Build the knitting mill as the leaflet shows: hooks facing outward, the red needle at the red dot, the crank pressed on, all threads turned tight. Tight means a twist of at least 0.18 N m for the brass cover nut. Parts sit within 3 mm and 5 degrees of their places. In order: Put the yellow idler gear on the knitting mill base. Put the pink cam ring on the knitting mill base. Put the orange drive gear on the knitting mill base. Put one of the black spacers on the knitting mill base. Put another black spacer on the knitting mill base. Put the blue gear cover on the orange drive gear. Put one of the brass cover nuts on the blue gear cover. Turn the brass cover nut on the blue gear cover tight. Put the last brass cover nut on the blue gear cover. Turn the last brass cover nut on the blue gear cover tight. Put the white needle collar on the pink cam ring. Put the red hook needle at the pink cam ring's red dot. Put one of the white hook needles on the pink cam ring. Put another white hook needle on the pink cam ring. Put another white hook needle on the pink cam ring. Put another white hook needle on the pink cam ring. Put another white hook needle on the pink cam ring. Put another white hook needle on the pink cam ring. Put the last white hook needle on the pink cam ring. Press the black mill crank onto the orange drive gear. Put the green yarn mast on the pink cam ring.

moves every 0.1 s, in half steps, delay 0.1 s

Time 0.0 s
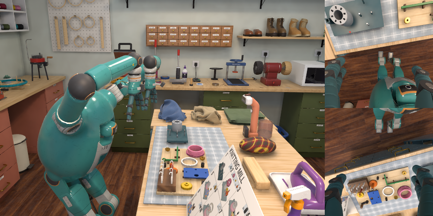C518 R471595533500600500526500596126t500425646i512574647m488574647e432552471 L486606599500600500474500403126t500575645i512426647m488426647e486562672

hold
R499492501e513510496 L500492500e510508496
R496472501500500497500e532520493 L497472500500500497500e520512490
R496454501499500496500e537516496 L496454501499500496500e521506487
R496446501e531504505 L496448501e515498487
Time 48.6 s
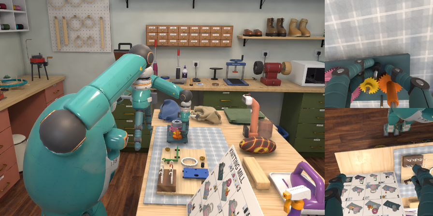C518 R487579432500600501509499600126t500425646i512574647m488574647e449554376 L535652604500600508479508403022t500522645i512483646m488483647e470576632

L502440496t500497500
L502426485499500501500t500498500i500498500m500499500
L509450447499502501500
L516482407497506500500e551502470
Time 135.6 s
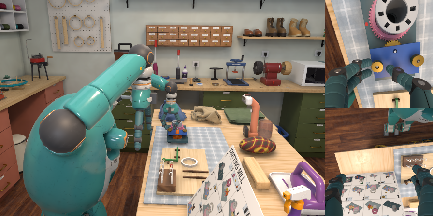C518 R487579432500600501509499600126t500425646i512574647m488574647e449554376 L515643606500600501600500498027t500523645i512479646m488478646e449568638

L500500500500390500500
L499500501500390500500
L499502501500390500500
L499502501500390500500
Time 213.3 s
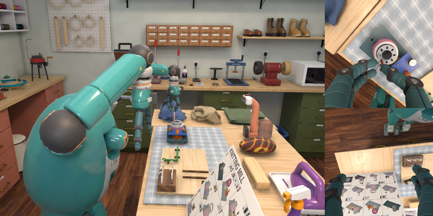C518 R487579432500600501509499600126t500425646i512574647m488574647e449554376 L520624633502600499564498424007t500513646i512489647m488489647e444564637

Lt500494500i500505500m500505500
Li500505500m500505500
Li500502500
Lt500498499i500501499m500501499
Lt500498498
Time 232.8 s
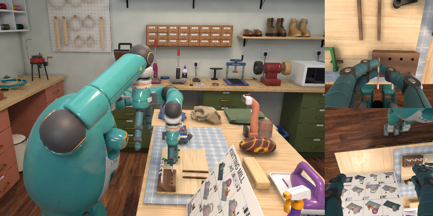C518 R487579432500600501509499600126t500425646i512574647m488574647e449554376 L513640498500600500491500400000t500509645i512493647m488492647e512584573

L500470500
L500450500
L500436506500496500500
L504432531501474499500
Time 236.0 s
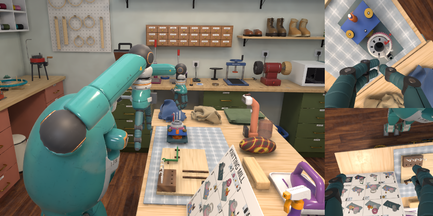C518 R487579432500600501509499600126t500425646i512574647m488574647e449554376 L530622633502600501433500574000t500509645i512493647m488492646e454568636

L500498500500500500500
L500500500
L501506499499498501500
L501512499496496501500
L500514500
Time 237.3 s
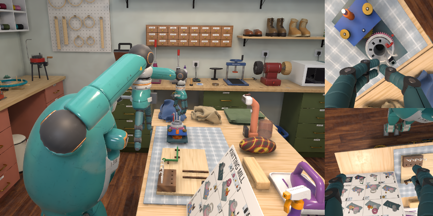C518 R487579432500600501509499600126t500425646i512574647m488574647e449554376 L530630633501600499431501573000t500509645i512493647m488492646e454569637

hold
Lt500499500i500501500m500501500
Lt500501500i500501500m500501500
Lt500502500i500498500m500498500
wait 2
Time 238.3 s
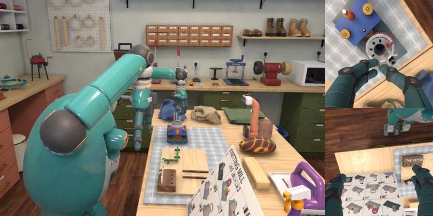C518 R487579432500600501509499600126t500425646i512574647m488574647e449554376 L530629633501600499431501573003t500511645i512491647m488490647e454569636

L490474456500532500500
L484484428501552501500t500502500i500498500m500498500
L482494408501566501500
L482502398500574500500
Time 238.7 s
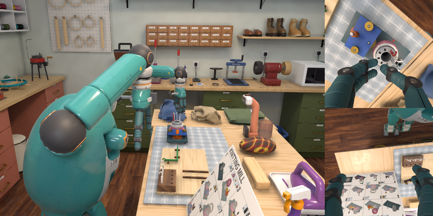C518 R487579432500600501509499600126t500425646i512574647m488574647e449554376 L527625619500600499461501592006t500512645i512489647m488489647e454568636

L480504397500576500500
L479506395500578500500
L480504397500578500500
L480504397499576501500
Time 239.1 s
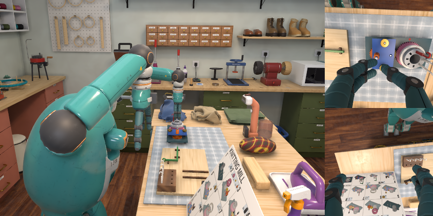C518 R487579432500600501509499600126t500425646i512574647m488574647e449554376 L523626595500600500520500598007t500513645i512489647m488488647e459569635

L480504397499574501500e549506483
L482504396500576500500e555508478
L482502396500576500500e564512470
L480504397500576500500e567514464
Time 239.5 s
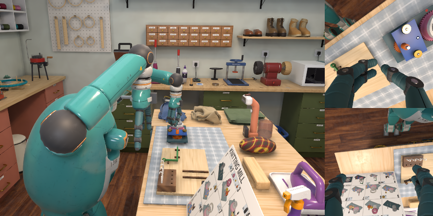C518 R487579432500600501509499600126t500425646i512574647m488574647e450554376 L519627572499600500571501571007t500513645i512489647m488488647e472571630

L482502398500574500500e569512457
L480506397500576500500e575514446
L482504396500576500500
L480504397499576501500
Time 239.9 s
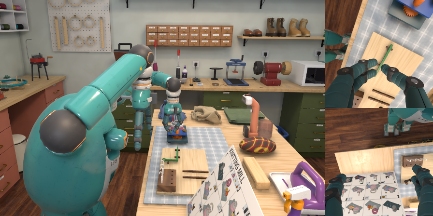C518 R487579432500600501509499600126t500425646i512574647m488574647e450554376 L515628549500600501598500520007t500513645i512489647m488488647e488574618

L482502398499576501500
L483504397500576500500
L482504396499574499500
L482504396500574500500
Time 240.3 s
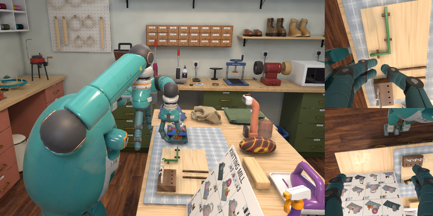C518 R487579432500600501509499600126t500425646i512574647m488574647e449554376 L511628526500600501593501463007t500513645i512489647m488488647e503578599

L482502396500576500500e544504399
L480504397500576500500e534502400
L480504397499576501500
L480504397497576500500
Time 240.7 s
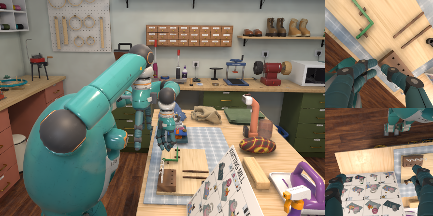C518 R487579432500600501509499600126t500425646i512574647m488574647e449554376 L506629502499600501556501417007t500513645i512489647m488488647e511579576

L482504398499576499500
L481504401500572500500
L484508410499566501500
L488514433497550500500
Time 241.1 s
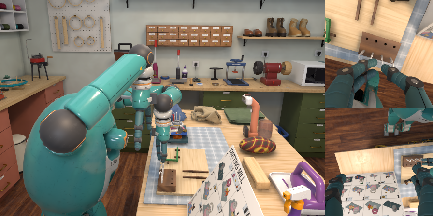C518 R487579432500600501509499600126t500425646i512574647m488574647e449554376 L502630481500600501505501400007t500513645i512489647m488488647e512580554

L493520466499526499500
L499518490499508499500
hold
hold
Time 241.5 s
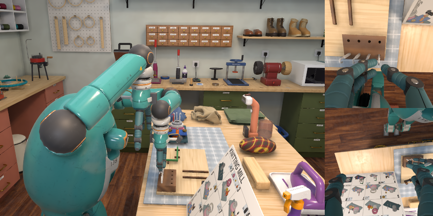C518 R487579432500600501509499600126t500425646i512574647m488574647e449554376 L502634476500600500493500400007t500513645i512489647m488488647e512582550

L500500500
hold
L500508500
L501520499
L501528499
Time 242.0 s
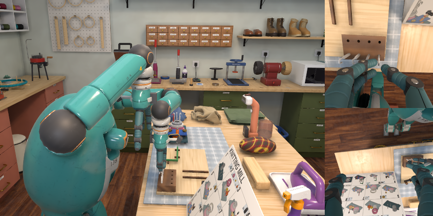C518 R487579432500600501509499600126t500425646i512574647m488574647e449554376 L502635476500600500494500400007t500513645i512489647m488488647e512583550

L500530500
L500522500
L500510500
hold
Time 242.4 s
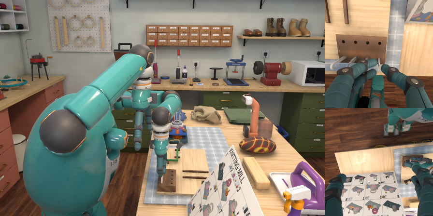C518 R487579432500600501509499600126t500425646i512574647m488574647e449554376 L502640476500600500494500400007t500513645i512489647m488488647e512586550

hold
Lt500495500i500506500m500505500
hold
Lt500495500m500505500
L500500500i500502499
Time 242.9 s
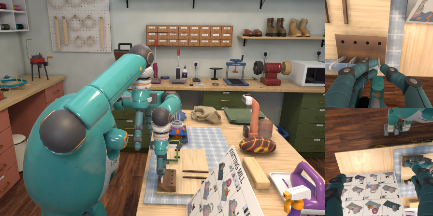C518 R487579432500600501509499600126t500425646i512574647m488574647e449554376 L502640476500600500494500400000t500509646i512493647m488492647e512586550

Lt500498499i500502499m500501499
hold
hold
hold
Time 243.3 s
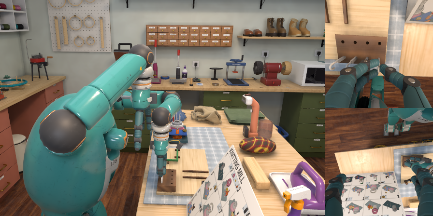C518 R487579432500600501509499600126t500425646i512574647m488574647e449554376 L502640476500600500494500400000t500509646i512493647m488492647e512586550

L500488500
L500472500
L500450500
L500434503
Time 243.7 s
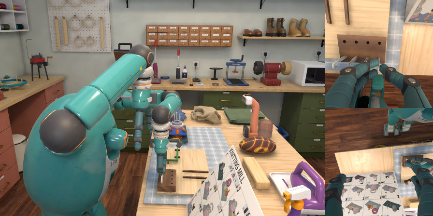C518 R487579432500600501509499600126t500425646i512574647m488574647e449554376 L502636476500600500494500400000t500509646i512493647m488492646e512583550

L501416507501496501500
L502408517501490501500e492432515
L509426549500470500500e492428551
L515450583500450500500e495452585
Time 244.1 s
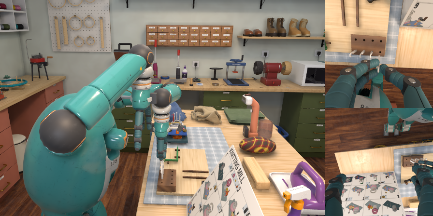C518 R487579432500600501509499600126t500425646i512574647m488574647e449554376 L502618479500600500500500400000t500509646i512493647m488492646e511569555

L521472602500440500500
L522488606500438500500
L521494605500436500500
L520498606501436501500
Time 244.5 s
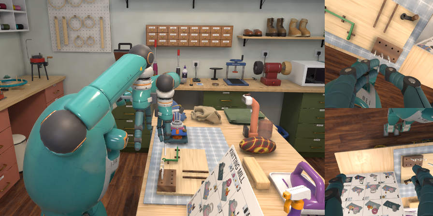C518 R487579432500600501509499600126t500425646i512574647m488574647e449554376 L507612501500600499544499410000t500509646i512493647m488492646e508566578

L521502605501436501500
L522504606503436500500
L521506605503436500500
L521506605500436500500
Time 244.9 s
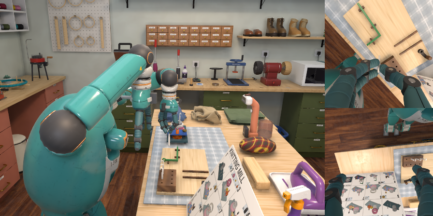C518 R487579432500600501509499600126t500425646i512574647m488574647e449554376 L511613525500600500582500442000t500509646i512493647m488492646e500566600

L521506605500436500500
L521504605500438500500e433494578
L521506605501436501500
L521504605501436501500
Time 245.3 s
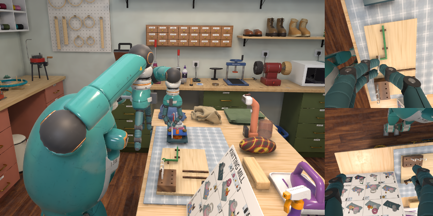C518 R487579432500600501509499600126t500425646i512574647m488574647e449554376 L516614548500600500599500487000t500509646i512493647m488492646e485566618

L522506606500436500500
L521506605501438499500
L521506605503438500500
L523504603500436500500
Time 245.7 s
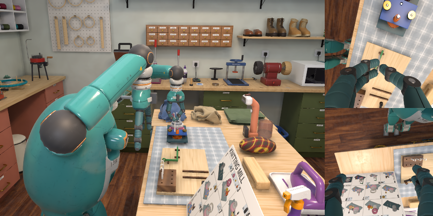C518 R487579432500600501509499600126t500425646i512574647m488574647e449554376 L521615572499600500593501535000t500509646i512493647m488492646e471567629

L523504603500436500500
L521506605500436500500
L522506606500436500500
L524506605500438500500
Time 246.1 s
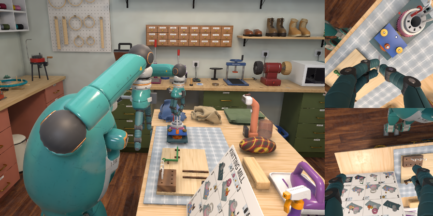C518 R487579432500600501509499600126t500425646i512574647m488574647e449554376 L525616596499600499565501576000t500509646i512493647m488492646e461567634

L524506605501438501500
L523506603501438501500
L520508597500442500500
L517512584501448499500
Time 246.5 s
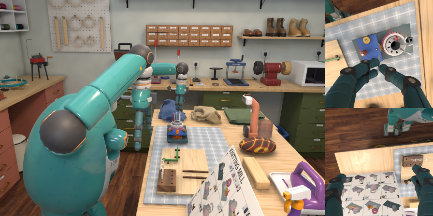C518 R487579432500600501509499600126t500425646i512574647m488574647e449554376 L530618619498600499523502597000t500509646i512493647m488492646e458568635

L511518552501468499500
L506522519500488500500
L503514503
L500504500
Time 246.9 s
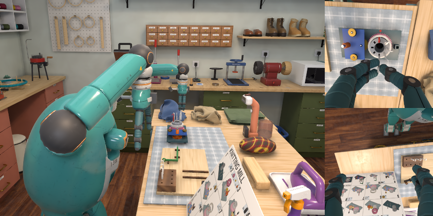C518 R487579432500600501509499600126t500425646i512574647m488574647e449554376 L532622629499600499502502600000t500509646i512493647m488492646e458568635

L500500500503500500500
hold
L499500499500500500500
hold
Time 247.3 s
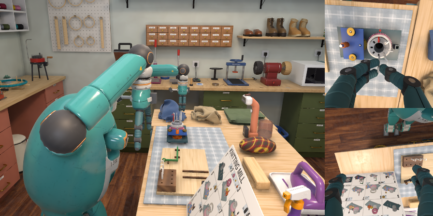C518 R487579432500600501509499600126t500425646i512574647m488574647e449554376 L532622629499600500502500600000t500509646i512493647m488492646e458568635

L500502500
L501506499499498501500
L501512499497498503500
L500514500
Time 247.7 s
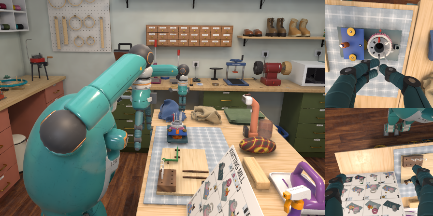C518 R487579432500600501509499600126t500425646i512574647m488574647e449554376 L532623628498600499501501600000t500509646i512493647m488492646e459569635

L500516500
L500522500
L500528500
L500526500
